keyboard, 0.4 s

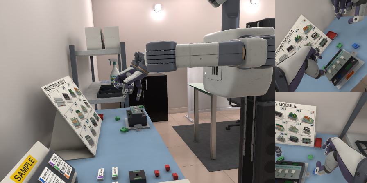R -92 186 1156, -7 87 -49, -99 0 14, 33, tips 15 13 110, 15 80 111, 7 43 74, -9 40 66, -22 39 60. L -40 208 983, -4 100 -8, 99 3 -16, 27, tips 15 -18 124, 15 -76 125, 7 -44 74, -10 -40 66, -21 -39 59. Base. Camera 351, -1 18 98, 100 6 0

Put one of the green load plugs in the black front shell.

L> a22 f41 s42 k7 e23 j3
